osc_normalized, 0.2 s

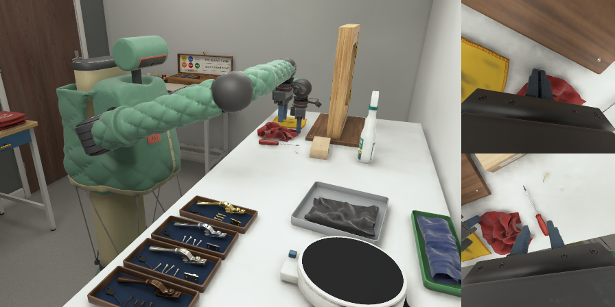R 573 305 131, 1 0 -100, 0 -100 0, 35. L 591 518 13, 0 0 -100, 29 -96 0, 3. Base. Camera 1003 -1059 558, -41 83 -39, 90 45 0

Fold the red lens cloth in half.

[0.000, 0.000, 0.000, 0.000, 0.000, 0.000, 0.36, 0.001, 0.004, 0.054, 0.000, 0.000, 0.000, 0.90, 0.000, 0.000, 0.000]
